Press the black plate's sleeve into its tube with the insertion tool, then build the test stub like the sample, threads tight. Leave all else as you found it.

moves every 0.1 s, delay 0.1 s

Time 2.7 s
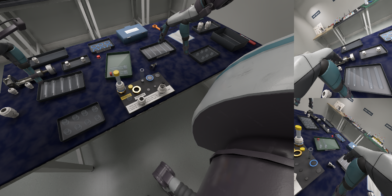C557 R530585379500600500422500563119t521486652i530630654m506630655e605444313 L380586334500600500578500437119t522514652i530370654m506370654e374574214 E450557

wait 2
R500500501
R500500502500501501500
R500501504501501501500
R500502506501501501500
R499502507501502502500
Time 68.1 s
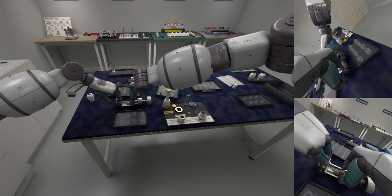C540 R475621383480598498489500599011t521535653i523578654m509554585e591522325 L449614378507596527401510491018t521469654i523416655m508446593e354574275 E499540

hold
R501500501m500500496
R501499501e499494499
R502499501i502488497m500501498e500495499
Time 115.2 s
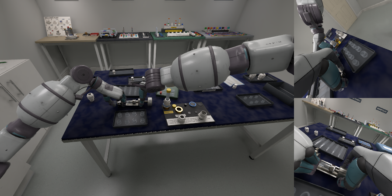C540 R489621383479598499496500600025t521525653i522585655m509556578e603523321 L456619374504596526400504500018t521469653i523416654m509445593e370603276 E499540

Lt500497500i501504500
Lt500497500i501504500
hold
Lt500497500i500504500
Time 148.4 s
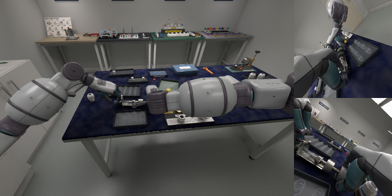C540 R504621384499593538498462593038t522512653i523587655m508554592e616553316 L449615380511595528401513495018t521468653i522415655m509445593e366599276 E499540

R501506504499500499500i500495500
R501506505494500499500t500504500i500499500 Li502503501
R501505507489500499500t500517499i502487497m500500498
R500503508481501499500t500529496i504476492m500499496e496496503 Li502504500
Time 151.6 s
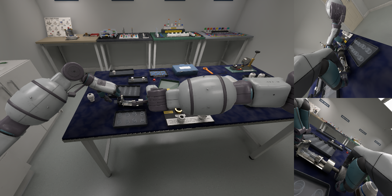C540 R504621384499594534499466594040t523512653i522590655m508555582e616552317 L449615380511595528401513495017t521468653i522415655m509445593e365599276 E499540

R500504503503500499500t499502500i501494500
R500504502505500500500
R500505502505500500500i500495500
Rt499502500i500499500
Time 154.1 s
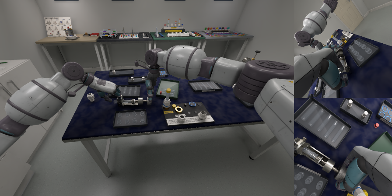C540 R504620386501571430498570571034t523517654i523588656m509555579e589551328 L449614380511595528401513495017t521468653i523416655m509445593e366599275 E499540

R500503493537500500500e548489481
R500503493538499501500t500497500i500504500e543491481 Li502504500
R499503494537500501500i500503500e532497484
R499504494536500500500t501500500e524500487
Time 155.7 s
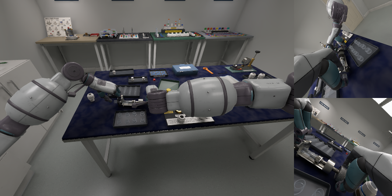C540 R504621384499593538498462593038t522512653i523585655m509554593e616553316 L449615380511595528401513495018t521468653i522415655m509445593e365599276 E499540

R501507505499501500500i499499500
R501506506494501500500t500512499i501492498m500500499
R500505507490500499500t501525497i503481494m500500496
R500503508482500499500t501536494i505470489e498495502
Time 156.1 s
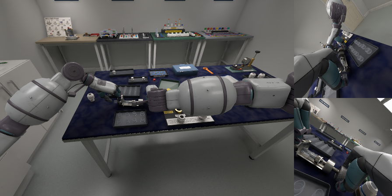C540 R504621384499595532499468595035t522513653i523583654m509555592e616553316 L449615380511595528401513495017t521468653i522415655m509445593e365599276 E499540

R500501510473500499500t501536494m500500496e492495505
R500500510467500500500t501537493i505471490m500500496e488490508 Li502506499
R500500511464500500500m500500496e480488512
R500500511463500500500m500500496e474492514
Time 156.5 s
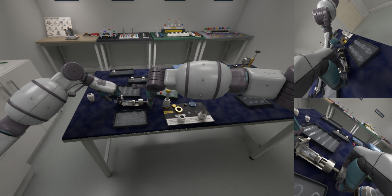C540 R504622385500600493499507600034t523514653i523582654m509555587e612550318 L449614380511595528401513495017t521468653i523415655m509445593e366599276 E499540

R499500511464500500500m500500496e467498516
R500499511464500500500e458504519
R500497511464500500500i505469489m500500496e452507519
R500496508472500500500e460506514
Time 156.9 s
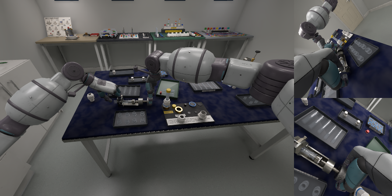C540 R504622386501582443499557582033t523515653i523582654m509555582e599550325 L449614380511595528401513495017t521468653i523416654m509445593e366599276 E499540

R500497505 Li502505500
Rm500501498
R501499503499500500500
Rt500532495i505470490 Li502504500
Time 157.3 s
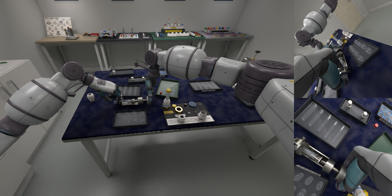C540 R503620386501571430499570571033t523516653i523583654m509555579e588551328 L449614380511595528401513495016t521468653i523417654m509445593e365599276 E499540

R501500503497500500500t500516498i502485496m500500501
R501499503496500500500t501500500i500499500m500499501 Li502503500
R502501502506500500500t500499500i500500499
R502503499522500500500i500499500
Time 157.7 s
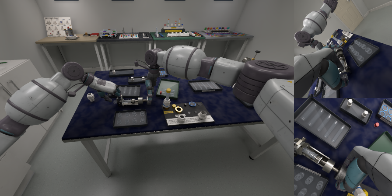C540 R503620386501571429499571571035t523516653i522587655m509555579e588552328 L449614380511595528401513495017t521468653i523417654m509445593e366599275 E499540

R501502496533500500500t500498500
R500502493537500500500t500498500i500501500e544488482 Li502504501
R499503493538500500500t500497500i500503500
R498503494537499500500e530496485
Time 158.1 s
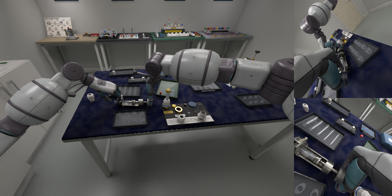C540 R504621386501596471499529596038t523512653i523585655m509555579e604548323 L449615380511595528401513495017t521468653i523415655m509445593e365599276 E499540

R499504494535499500500t500499499e520501489
R499504494534500501500e517510490
R499505494531500501500e509519493 Li502505500
R498505497520499500500t500501500e505515496
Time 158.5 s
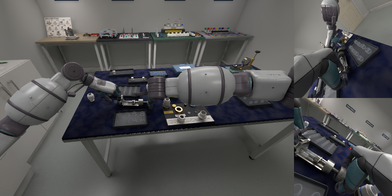C540 R504621384500597523499477597041t523510653i523588655m509555579e614548318 L449614380511595528401513495018t521468653i522415655m509445593e365599276 E499540

Rt499504501i499503500m500499505 Li502505499
Rt499505501i499505500m500499507
Rt499506501
Rt499503500i500497500m500501509
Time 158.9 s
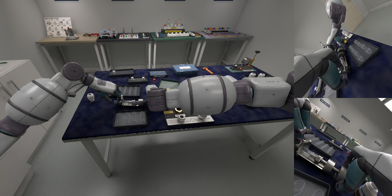C540 R504621384499594534498466594040t522512653i522591655m509554585e615552317 L449615380511595528401513495017t521468653i523415655m509445593e366599276 E499540

R500505503502501500500t499502500
R500505502504501500500i501495500
R500505502505500500500i501495500
R500506503505500500500i501495500
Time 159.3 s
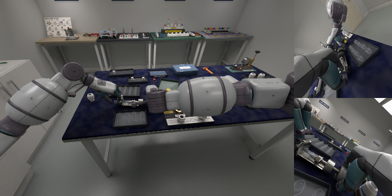C540 R503621384499593536499464593038t521513653i522587655m509555592e615553317 L449615380511595528401513495017t521468653i523415655m509445593e366599276 E499540

R500506504502500500500t500501500i500495500
R500506505498500499500t501503500i500499500 Li502506500
R500506506493500499500t501515499i501488497m500500498
R500505507487500499500t502528497i504477493m500499496
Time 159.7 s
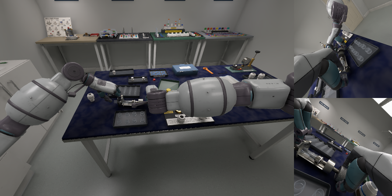C540 R503621384499593536498464593036t521513653i523584655m509555592e616553316 L449615380511595528401513495017t521468653i523415655m509445593e365599276 E499540

R500502509479501500500t502536494i505469489e496496503
R500501510471501500500m500500496e493494505
R500500510466500500500t502538492i505470489m500500496
R500500511464500500500m500500496
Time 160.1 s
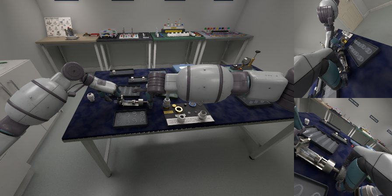C540 R504622385500600502499498600033t522514653i523581654m509554587e614551318 L449614380511595528401513495017t521468653i522415655m509445593e365599276 E499540

R500500511463500500500t502537493m500500496
R500499511463500500500
R500498511463500500500m500500496
R500497510465500500500e452504518 Li503506500
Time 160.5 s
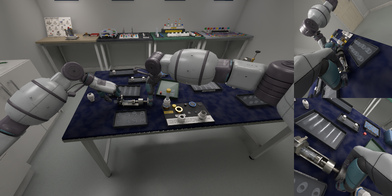C540 R504622385501587451499549587033t522515653i523582654m509554583e602550324 L449614380511595528401513495017t521468653i523416655m509445593e366599276 E499540

R500497507477500500500m500501497
R500497505490500500500
hold
hold
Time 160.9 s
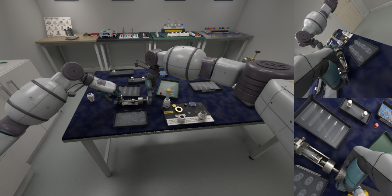C540 R503621386501571430499570571033t523515654i523583654m509555579e588552328 L449614380511595528401513495016t521468653i523417655m509445593e366599275 E499540

R501499503497500500500t500529495i504474492
R501499503498500500500t500511499i502490498 Li502503500
R502501501512500500500t500499500i500499500
R502503498527500500500i500500499
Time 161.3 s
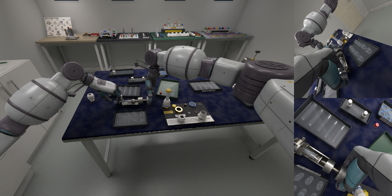C540 R503621386501572431499569572034t522515654i523584655m509555579e588552328 L449614380511595528401513495017t521468653i523417655m509445593e366599275 E499540

R501501495535500500500t501498500i500499499
R499501493538499500500e542489482
R498502493537499500500t500498500i500502500e536494483
R499502493536500501500t500497500i500503500e527497486 Li502504499
